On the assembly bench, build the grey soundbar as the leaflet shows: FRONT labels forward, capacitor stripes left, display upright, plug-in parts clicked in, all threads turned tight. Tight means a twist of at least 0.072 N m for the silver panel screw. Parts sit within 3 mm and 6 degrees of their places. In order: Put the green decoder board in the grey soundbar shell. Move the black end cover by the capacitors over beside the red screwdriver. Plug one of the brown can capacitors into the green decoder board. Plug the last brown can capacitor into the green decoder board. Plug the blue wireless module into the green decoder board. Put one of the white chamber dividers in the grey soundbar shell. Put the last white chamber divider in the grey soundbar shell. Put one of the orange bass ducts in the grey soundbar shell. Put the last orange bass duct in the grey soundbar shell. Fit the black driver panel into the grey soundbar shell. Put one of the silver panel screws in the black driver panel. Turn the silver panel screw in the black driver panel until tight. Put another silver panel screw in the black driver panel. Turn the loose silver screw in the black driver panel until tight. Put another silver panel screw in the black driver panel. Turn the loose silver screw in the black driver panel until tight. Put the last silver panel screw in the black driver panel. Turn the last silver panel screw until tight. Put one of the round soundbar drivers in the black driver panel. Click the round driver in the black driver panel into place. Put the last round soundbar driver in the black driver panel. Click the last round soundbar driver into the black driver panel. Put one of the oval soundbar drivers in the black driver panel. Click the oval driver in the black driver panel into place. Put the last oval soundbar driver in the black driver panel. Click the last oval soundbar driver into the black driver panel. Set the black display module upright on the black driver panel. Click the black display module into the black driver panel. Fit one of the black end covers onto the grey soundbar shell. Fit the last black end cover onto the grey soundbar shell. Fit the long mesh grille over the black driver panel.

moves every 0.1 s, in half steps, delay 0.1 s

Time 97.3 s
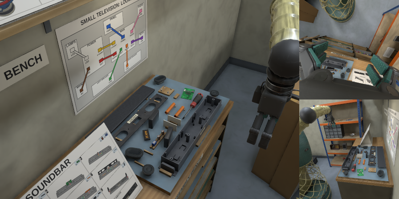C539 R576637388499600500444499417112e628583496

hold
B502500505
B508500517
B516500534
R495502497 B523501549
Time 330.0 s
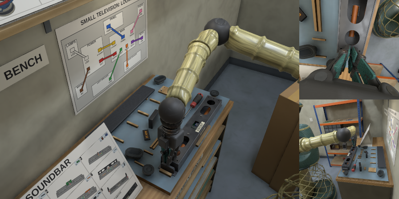C539 R515703421500600500555500416007e572625525

R497502511500606500500
R499502510502606499500e506484503
R501502511502606499500e506486503
R503502510502602499500e506484503
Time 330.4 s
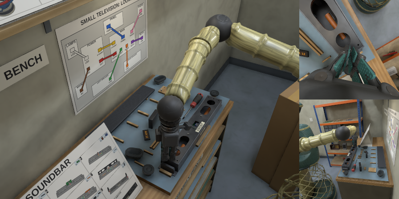C539 R515703423500600499488499401007e574621525

R505500509502602499500e506482503
R507500508502604499500
R508500507500602500500
R509502504500602500500
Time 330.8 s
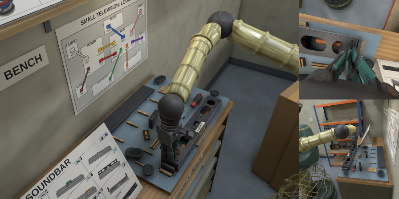C539 R516703425500600499417499444007e575617526

R511502503502602499500
R510502501502602499500
R511502499502602499500e504480495
R510502497502604499500
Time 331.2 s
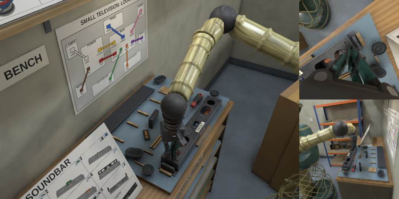C539 R518703426499600500401499517007e577611525

R509502495499602498500
R508502493500602500500
R507502492500604500500
R506502490502602499500
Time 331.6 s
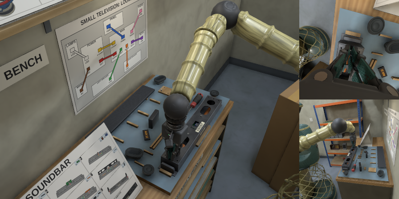C539 R520703425499600499434500575007e578605522

R504502491501602497500
R501502490500604500500e500474479
R499502489500604500500
R499502489500606500500
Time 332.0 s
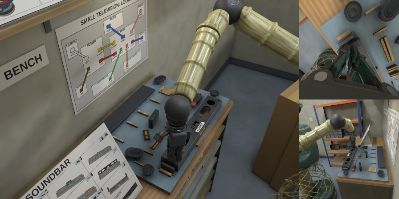C539 R521703422499600500504500600007e578598517

R494502489500608500500
R494502489500608500500
R492502493500610500500
R490502494500610500500
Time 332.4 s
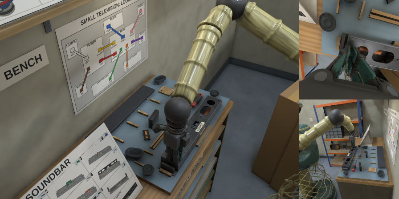C539 R520703420500600500575501566007e578590510

R489502497500612500500
R490502499500612500500
R493502499502580499500e503476471
R497502499502534499500
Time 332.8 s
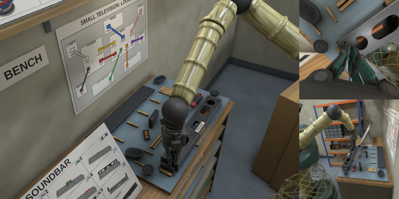C539 R518703420500600500600500492007e579582501

hold
hold
R500502500500498500510
R500502500500498500507
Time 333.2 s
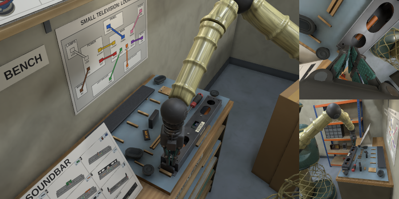C539 R517703420500600500599500484007e579582501

hold
hold
hold
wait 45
R502502499500484500500
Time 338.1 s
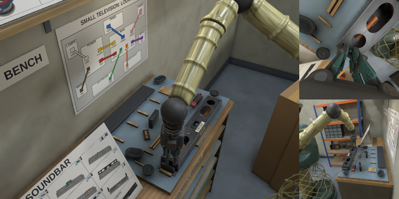C539 R517703420500600500599500484015e579582501

R506502499500442500500
R512502501500404500500
R512500505499388498500
R510500506499386498500
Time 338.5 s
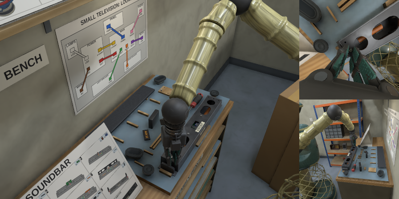C539 R519703420500600500595500532014e578588508

R508500507498390501500
R508502507498392501500
R507502508500392500500
R503500510500392500500
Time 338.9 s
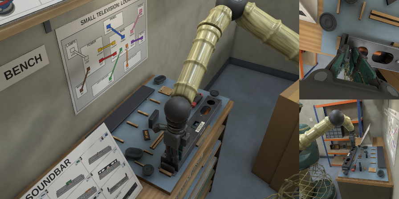C539 R521703421500600500541501591015e578597516

R501500511500394500500
R499500510500396500500
R496500509500396500500
R495502507500398500500
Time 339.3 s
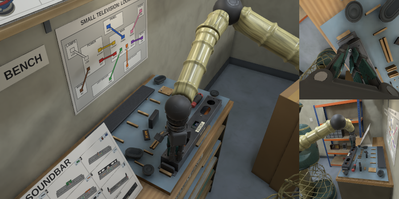C539 R521703424499600500464500593015e578604521

R493500508500398500500
R492500507500398500500
R491500505500396500500
R489502501500398500500
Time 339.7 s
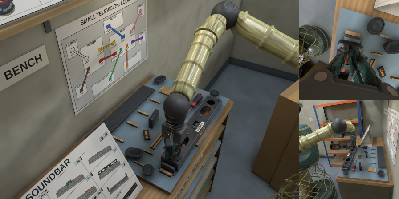C539 R519703426500600500406500534014e577610525

R488500499500398500500
R490500499500398500500e492534507
R492500498500396500500e492534507
R491502496500398500500
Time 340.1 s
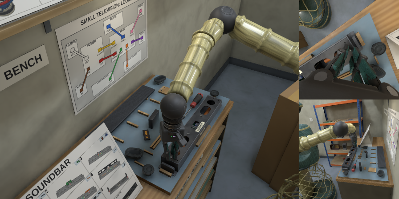C539 R517703426500600500405500468015e576616526

R491500491500398500500
R493500490500398500500
R494500489500398500500
R497500490500398500500
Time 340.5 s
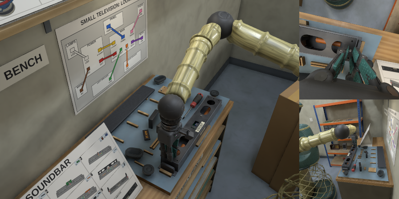C539 R515703424500600500463500407014e574620525

R499500489500396500500
R501500488498394501500
R502500487498394501500
R506500490500394500500e495522498
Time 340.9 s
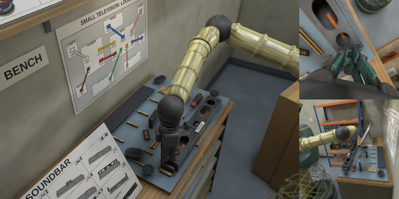C539 R515703422500600499539500408015e573624525

R506502490500402500485
R503502494500442500500
R501502497500480500500
hold
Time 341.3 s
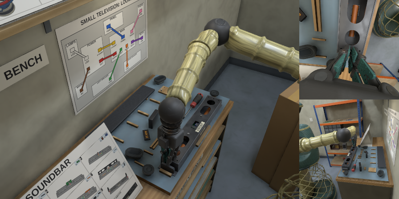C539 R516703420500600500576500435007e572627525

R500500500500510500500
R497500504500548500500
R495500507500588500500
R496500509500604500500
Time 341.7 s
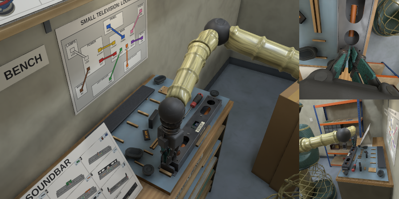C539 R515703421500600499558500419007e573625525

R499500510502606499500e504490503
R501500511502606499500e505490504
R501500511500606500500
R503500510500602500500
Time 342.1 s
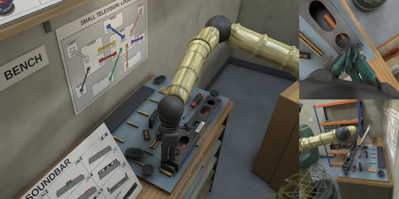C539 R515703423500600500483500401007e574622526

R505500509502602499500
R507500508501602497500
R508500507500602500500
R509500504500602500500e507482501
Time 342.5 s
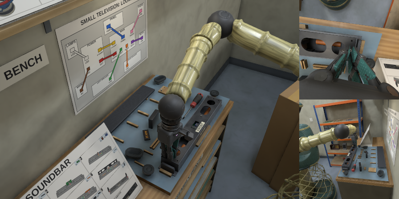C539 R516703425499600500414499449007e575616526

R511500503499604498500e506482499
R510500501499604498500e505480497
R511500499499602498500e503478494
R510500497500602500500e504474491
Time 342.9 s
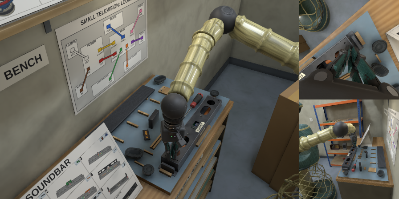C539 R518703426500600500403500523007e577612525

R509502495500602500500e503474489
R508502493500604500500e502474487
R507502492499604498500e500474484
R506502490500602500500e501472481
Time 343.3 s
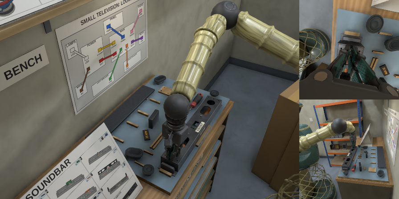C539 R520703424500600499445500584007e577606523

R503502489500602500500
R501502490500604500500
R499502489500606500500
R497502490502608499500
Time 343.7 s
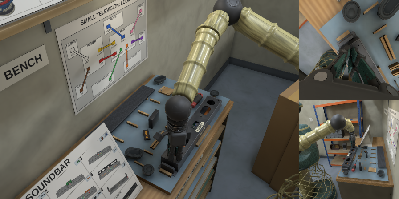C539 R521703422499600499509501600008e578599517

R495502491499610498500
R493502490500608500500
R492502493500610500500e500466466
R490502494502612499500
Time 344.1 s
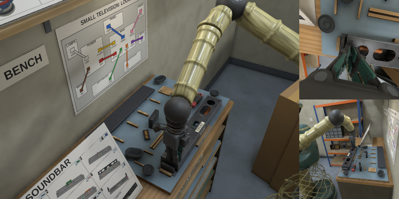C539 R519703420500600500584501554008e578591510

R489502497500614500500
R490502499500606500500
R493502499500566500500
R498502501500524500500
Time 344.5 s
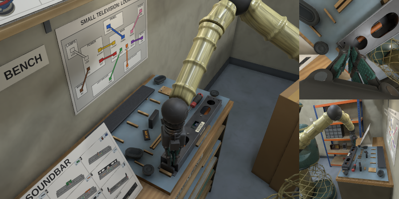C539 R517703420500600500599500489008e579583502

hold
hold
R500502500500500500510
R500502500500500500507
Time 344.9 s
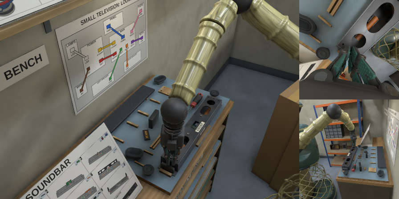C539 R517703420500600499599500485007e579583502

hold
hold
R500500500500498500500
R500482504500494500500
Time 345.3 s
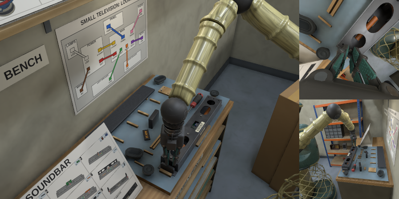C539 R517703420500600500599500484015e579583502

R500464513500490500500
R502468538500476500500
R501484561500460500500
R498496585499448498500
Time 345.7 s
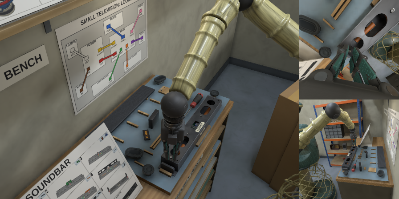C539 R517697427499600500600501502015e583582511

R497500599499440498500
R498502606500434500500
R499502607501432502500
R499502607500434500500
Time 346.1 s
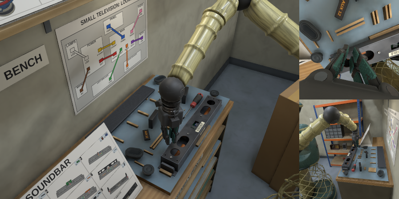C539 R517697447500600499591501542015e591590530

R499502607500434500500e548544583
R498504606500434500500
R500504605500434500500
R500500605503432501500
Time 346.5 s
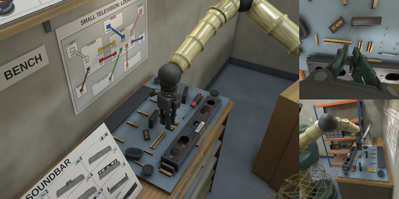C539 R517698473500600499555501583015e602599548

R500500605503432501503
R498502606500434500500
R498504606500434500500
R498504606500434500500
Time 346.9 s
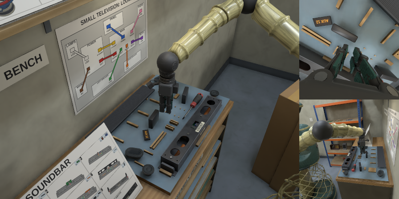C539 R517699496500600499508501600018e613606560

R498502606501434502500
R498500606501432502500
R499502607503432501500
R498502606502434499500
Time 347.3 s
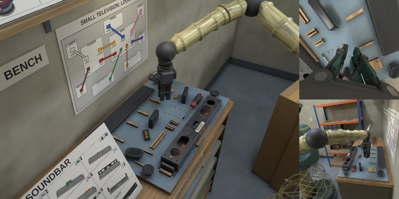C539 R517699517500600499465501594018e623613568

R499502603500434500500
R499502594501440502500
R499504582501448502500
R499516562503460501500
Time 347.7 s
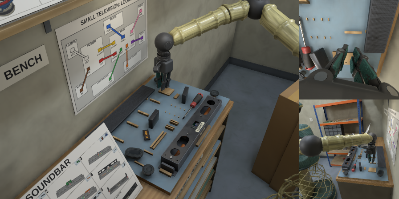C539 R516700540500600499424501565018e630618573

R500530541503472501500
R500530521502484499500e498522505
R498522505
R499512498
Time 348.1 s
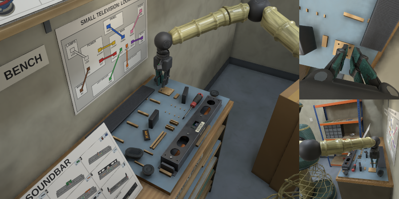C539 R516706547500600499416501554018e630622574

R501506497
hold
hold
hold
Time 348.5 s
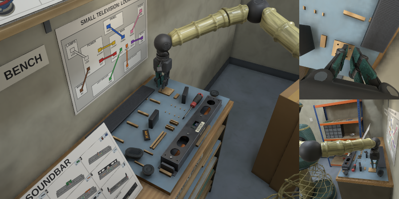C539 R516707546500600500416500554018e630622574

R502512499
R503526501
R503530501500502500500
R502522499
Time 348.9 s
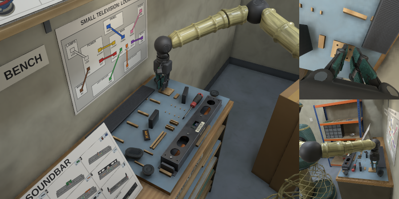C539 R517712547500600500416501555018e630624574

hold
R501500497
R499498498501500502482
hold
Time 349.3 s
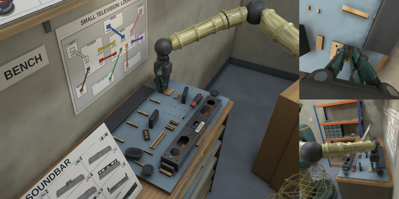C539 R517713547500600500416500555015e630624574

hold
hold
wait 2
R502488499
R502474499
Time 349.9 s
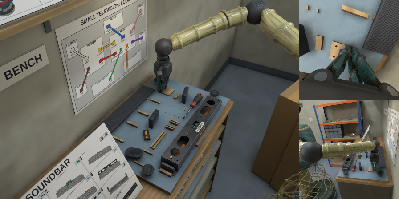C539 R517712547500600500416500555008e630624574

R501458497
R501448497499498498500
R504442495499494498500
R511444492500486500500
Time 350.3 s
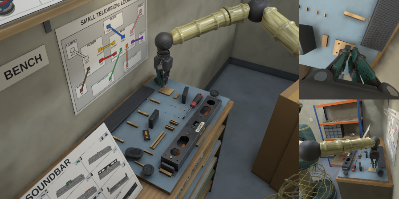C539 R517702546500600499415500553008e632620574

R530460479500464500500
R547478465500442500500
R564490454500422500500
R575492446500408500500
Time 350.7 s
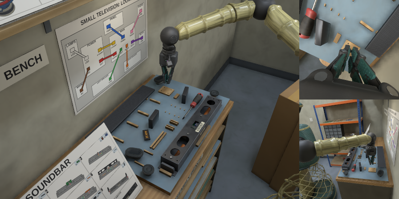C539 R527696540499600500401499516008e640620577

R583494439499398498500
R585496438499394498500
R585500438499394498500e549524519
R586502437499394498500
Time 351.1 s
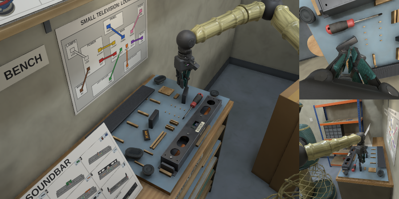C539 R544695527499600500418499443008e651623581

R585504438499394498500
R580504443499400498500
R572504447499412498500
R560504456499424498500
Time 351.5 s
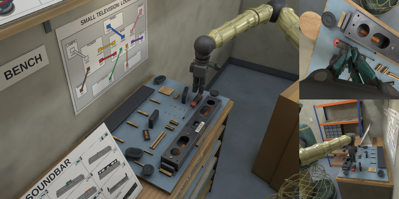C539 R563696513499600500484500401008e659626584

R547504465499440498500
R537504471499454498500
R524502480500470500500
R513500491500482500500
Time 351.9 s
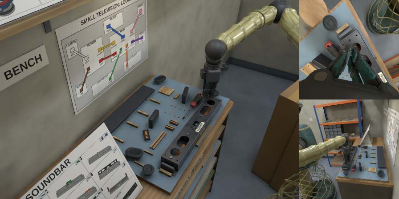C539 R570697508499600500515500401008e662627584

R506500494
R503500496499496498500
hold
R502500499
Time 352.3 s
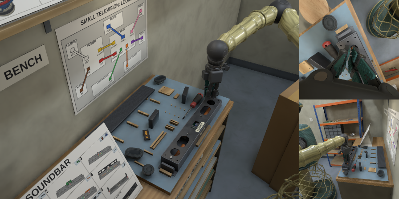C539 R570697508500600499518499402008e662628585

hold
hold
hold
R509504509
R519510519
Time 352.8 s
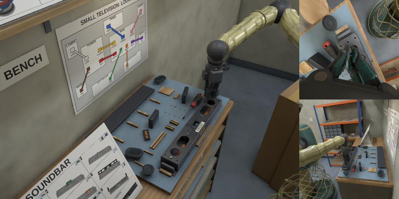C539 R571697508500600499518499402008e664628585

R519514519
R513514511
R504512503
R502510499
